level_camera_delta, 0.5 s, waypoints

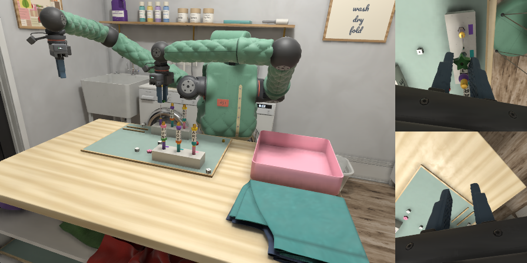R -552 173 1051, 0 100 0, -60 0 80, 28. L -152 285 1129, 0 100 0, 60 0 80, 23. Camera 1322, 1 36 93, 100 -3 0

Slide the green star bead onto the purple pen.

R501499500500500500500 L490514507500500500495
